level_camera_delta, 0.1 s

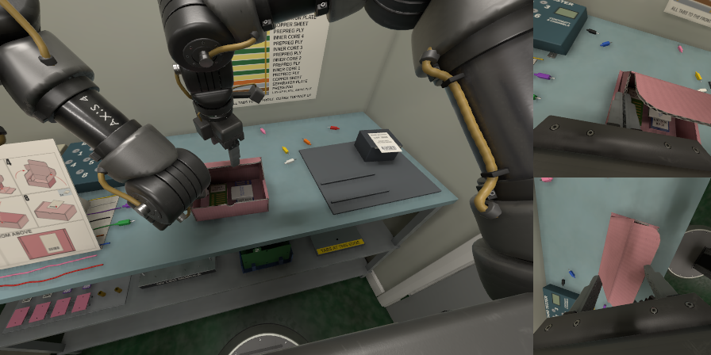R -100 312 382, -4 98 22, 63 19 -75, 75. L -205 408 356, -15 65 75, 98 -3 21, 2. Base. Head -10 47. Camera 541, 0 73 68, 100 0 0

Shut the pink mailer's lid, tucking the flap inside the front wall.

R500501500498500500501 L494492494492500498528 B500500500
